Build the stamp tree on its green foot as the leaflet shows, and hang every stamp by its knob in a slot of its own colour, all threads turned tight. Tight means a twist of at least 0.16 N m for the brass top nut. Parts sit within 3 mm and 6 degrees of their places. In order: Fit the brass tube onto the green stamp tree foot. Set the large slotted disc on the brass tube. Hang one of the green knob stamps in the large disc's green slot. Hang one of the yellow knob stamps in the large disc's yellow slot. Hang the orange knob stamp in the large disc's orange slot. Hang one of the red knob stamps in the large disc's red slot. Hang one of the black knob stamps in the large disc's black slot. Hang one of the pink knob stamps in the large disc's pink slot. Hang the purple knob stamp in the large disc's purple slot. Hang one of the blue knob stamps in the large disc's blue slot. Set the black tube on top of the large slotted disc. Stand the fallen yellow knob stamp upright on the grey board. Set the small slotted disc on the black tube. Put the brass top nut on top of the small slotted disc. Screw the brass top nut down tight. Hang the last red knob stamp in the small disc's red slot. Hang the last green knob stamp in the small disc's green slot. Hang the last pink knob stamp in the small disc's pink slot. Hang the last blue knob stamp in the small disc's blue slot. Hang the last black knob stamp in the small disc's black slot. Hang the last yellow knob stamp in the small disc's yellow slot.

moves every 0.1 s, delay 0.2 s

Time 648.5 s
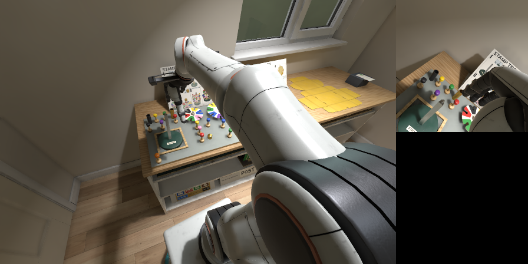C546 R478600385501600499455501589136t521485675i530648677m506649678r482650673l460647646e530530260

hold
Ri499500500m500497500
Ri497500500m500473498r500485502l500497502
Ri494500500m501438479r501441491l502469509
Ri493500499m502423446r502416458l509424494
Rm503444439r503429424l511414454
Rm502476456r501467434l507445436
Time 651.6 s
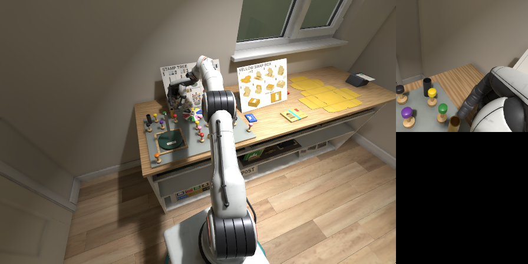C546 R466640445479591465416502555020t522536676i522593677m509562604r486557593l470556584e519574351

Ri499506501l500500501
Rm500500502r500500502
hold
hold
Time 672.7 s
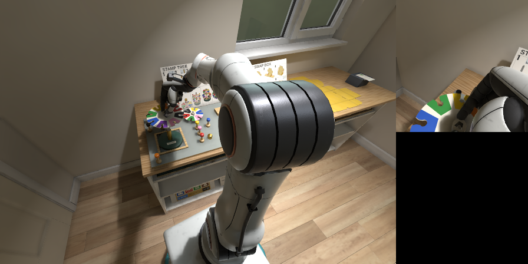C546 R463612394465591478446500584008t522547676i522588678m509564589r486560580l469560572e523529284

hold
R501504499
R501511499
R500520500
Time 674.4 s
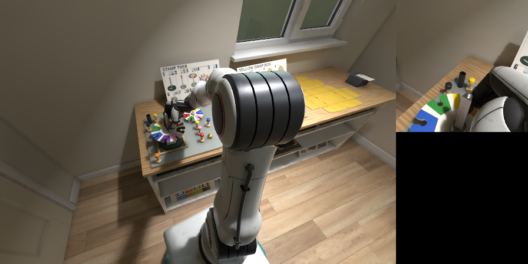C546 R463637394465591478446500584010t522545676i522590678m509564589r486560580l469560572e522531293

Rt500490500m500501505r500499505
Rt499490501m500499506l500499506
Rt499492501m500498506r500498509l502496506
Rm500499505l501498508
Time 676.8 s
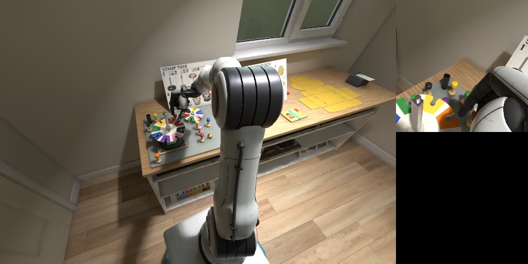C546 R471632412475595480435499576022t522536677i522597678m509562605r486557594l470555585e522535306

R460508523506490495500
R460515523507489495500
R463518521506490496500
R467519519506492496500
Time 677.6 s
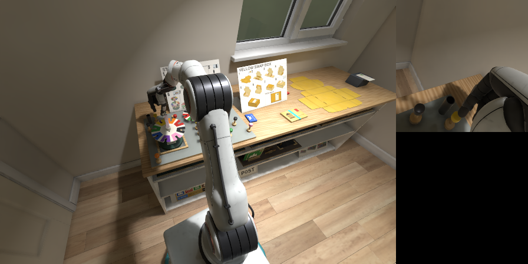C546 R442641430494599489417501555022t522536677i522597678m509562605r486557594l470555585e508549328

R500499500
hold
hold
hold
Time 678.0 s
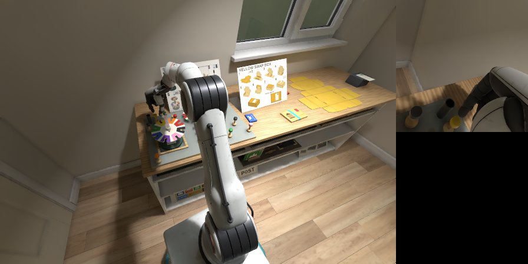C546 R439643431495599491416500554022t522536677i522597678m509562605r486557594l470555585e506550329

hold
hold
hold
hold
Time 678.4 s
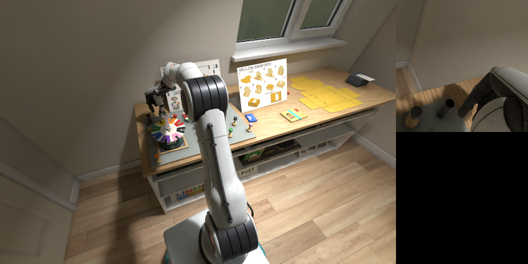C546 R439643431494599491416500554022t522536677i522597678m509562605r486557594l470555585e506550329

R503499501501499499500
R505499503503499498500
R509499507505500497500
R513498510508500495500
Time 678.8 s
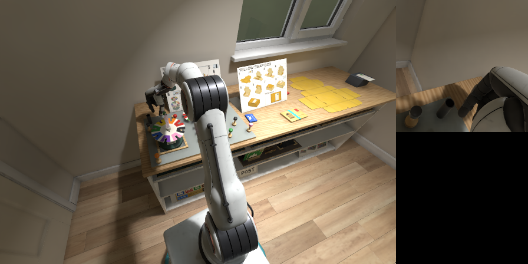C546 R440643432495600492415500553022t522536677i522597678m509562605r486557594l470555585e506550329

R514499512509500495500
R514499511508500495500
R511500508506500496500
R506499505504500497500
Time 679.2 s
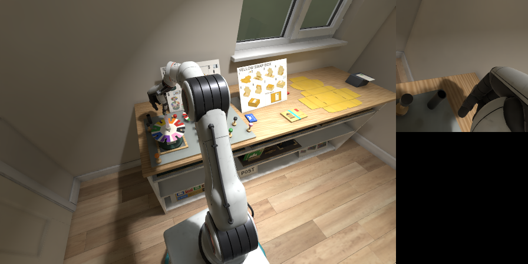C546 R444642436500600500415500553022t522536677i522597678m509562605r486557594l470555585e507549328

R503499502
R501499500501500499500
hold
hold
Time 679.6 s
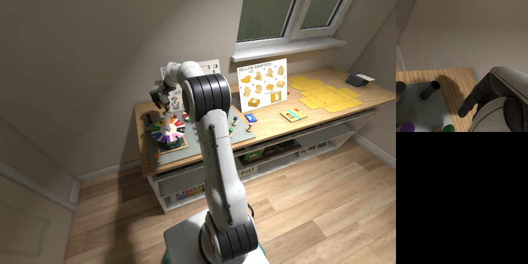C546 R448643440505600508415500553022t522536677i522597678m509562605r486557594l470555585e507548327

R501502499
R501507499t500504500i500497500
R501513499t500506500i500494500
R500516500
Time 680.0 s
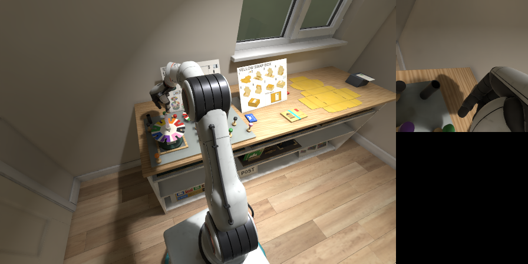C546 R448643440506599508415501553022t522536677i522597678m509562605r486557594l470555585e507548327

R500513500t500505500i500494500
R500509499t499505500i500494500
R501504499i500494500
Rt499505500i500494500
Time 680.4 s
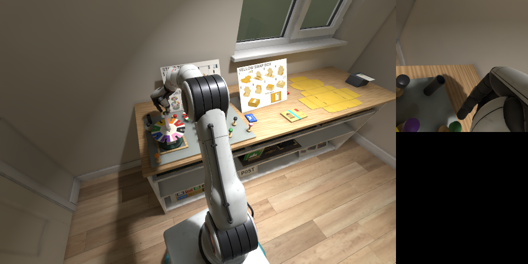C546 R448649440506599508415501553013t522542677i522591678m509562605r486557594l470555585e507550329

Rt500501500i500498500
Rt501507498i501493498m500500499r500500498l500501499
R500498499t502513495i502487495m500499495r500500496l500500496
R500493498t502518494i503482494r500500496l501500496
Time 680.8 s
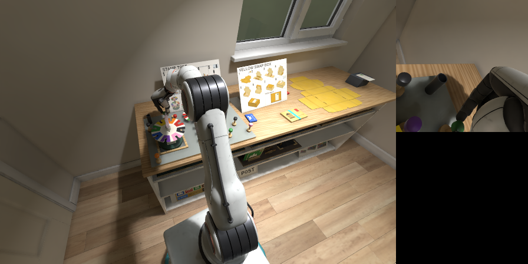C546 R448651440506599508415501553007t521545677i522587679m509562605r486557594l470555585e507550329

R500486497m500500495r500500496l501501496
R497475492500499500500t502518495m500500495r500500496l501501496
R493466484500497500500r500500496
R487465474500496500500m500500496r500501496l500501497
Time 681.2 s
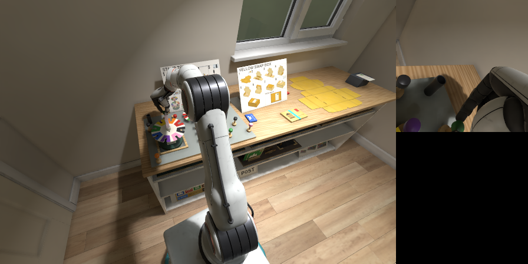C546 R448648439506599508415500553005t521547676i522585678m509562600r486557590l470556581e507549328

R483469465500496500500m500500496r500501496l500501497
R479479458500495500500
R478488455500495500500m500500496r499501496l500501497
R478495453499496500500
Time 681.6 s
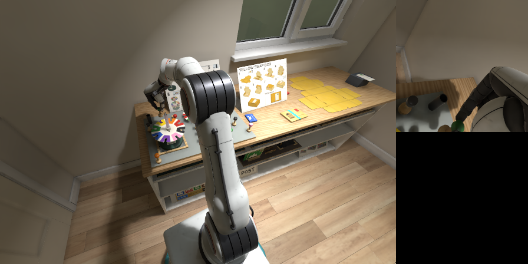C546 R443634429505599509413500549005t521547676i522585678m509562595r486557585l470557576e508542318

R479498454499496500500m500501497r499501497l500501498
R485499461499496500500
R492500467499497500500m500502498r500502499l500501499
R503502474499497500500
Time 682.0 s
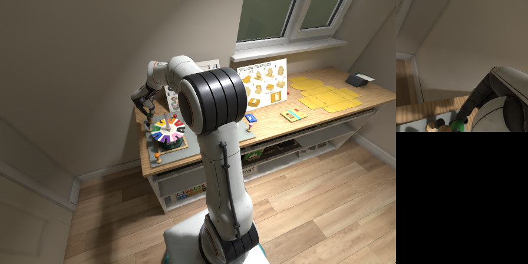C546 R433631410505599510410500543005t521547676i522585678m510562591r486558581l469558573e509536306

R512505480
R513506486499498500500r499502499
R510505490
R506503494499499500500
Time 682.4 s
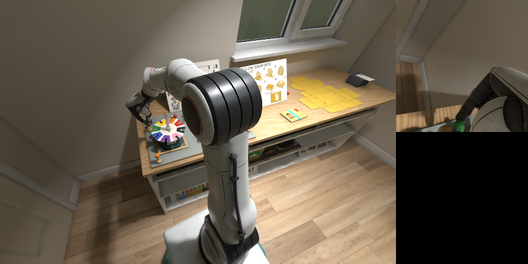C546 R433632399505599511408500539006t521547676i522585678m510564589r486560580l469559573e512533298

R503501498
hold
hold
R506501499
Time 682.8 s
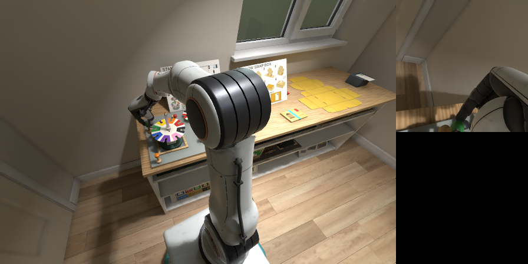C546 R436634395504599510407500538006t521547676i522585678m510564589r485561579l469560572e513532296

R512503498
R516503497
R517503498
R515503499
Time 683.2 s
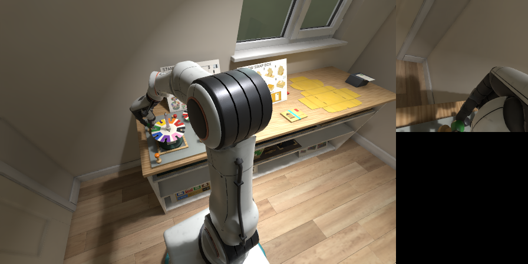C546 R438635395504599510407501538006t521547676i522585678m510564589r485561579l469560572e514532296

R512503499t502513497i502487496
R506502499t501504499i501496499
R503501499t500499500i500501500
Rt500499500i500501500
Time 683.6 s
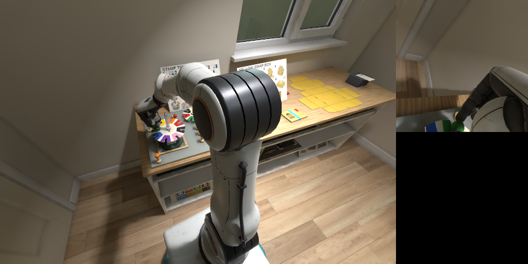C546 R444637394504599510407500538006t521547676i522585678m510564589r485561579l469560572e516532294

Rt500498500i500502500
Rt500498500i499502500
Rt500495500i499506500m500499502r500499502l500499502
Rt500492500i499509500m499501505r500500505l500500504
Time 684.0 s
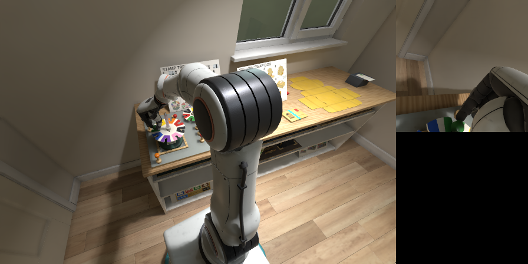C546 R445637394504599509407500538010t521544677i523587678m510564589r485561579l469560572e516532294

Rt500494500m499499507r500498505l501498505
Rm499498511r500497509l502497508
hold
R501497500m500501505r500501505l500500504
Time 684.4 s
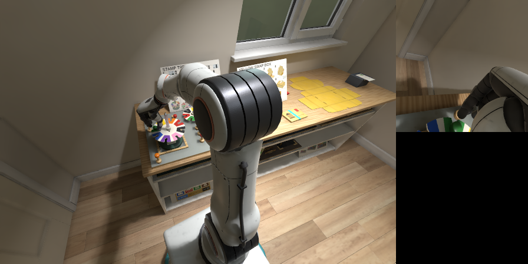C546 R445637394504599509407500538021t521537677i522595678m509564594r485560584l468559576e516532294

R501491500m500500503r500500503l500500503
R498486502m500500503r500500503
R494486508r500499502
R490490518499500501500m500500502r500499501l501499501
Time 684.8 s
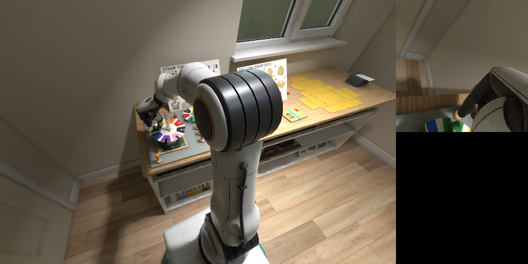C546 R445636394504599510407500538022t521537677i522597679m509563602r486559591l469557583e516531294

R489495530
R497499538498500501500
R512500541
R529499537499500501500
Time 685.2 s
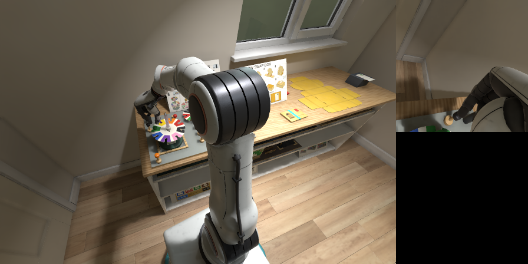C546 R441631402504600508407500538021t521536677i522597679m509562605r486557593l470555585e513533300

R543498529499500502500
R549499519499501502500
R552499512499501501500
R554500506499500500500
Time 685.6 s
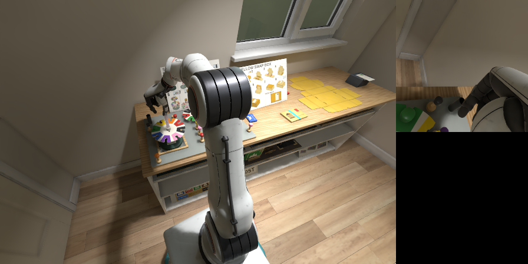C546 R451632418503600505407500537021t521537677i522597679m509562605r486557593l470555585e513538312

R554502502498500500500
R552506499498500500500
R553512499498500500500
R548516499498500500500
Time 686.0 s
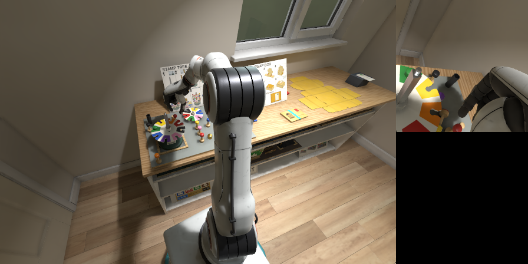C546 R474632421500600503407499538021t521537677i522597679m509562605r486557593l470555585e520538313

R544519499
R535518499498500499500
R523513499
R513507499499500499500
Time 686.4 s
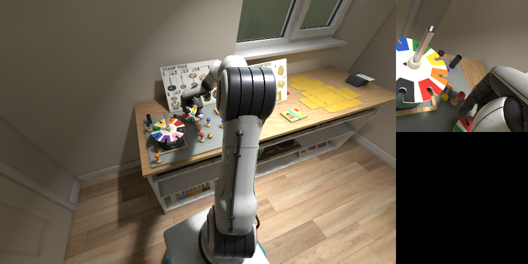C546 R495639421499600501407499538021t521537677i522597679m509562605r486557593l470555585e526539316

hold
hold
hold
hold
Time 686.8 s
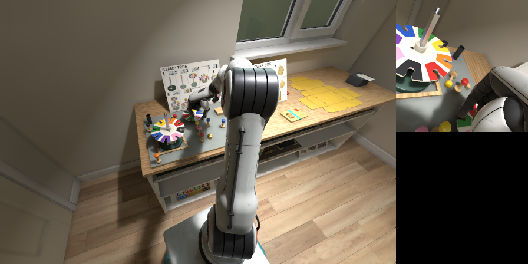C546 R502643421499600500407500538021t521537677i522597679m509562605r486557593l470555585e528540318

hold
hold
R499499499
hold
hold
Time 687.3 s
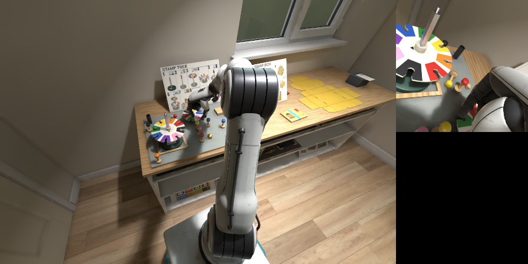C546 R501643421500600500407500538021t521537677i522597679m509562605r486557593l470555585e528540318

hold
R500502497
R499506495t501503500i500495499
R498512493t501505500i500493500
R498516493t500505500
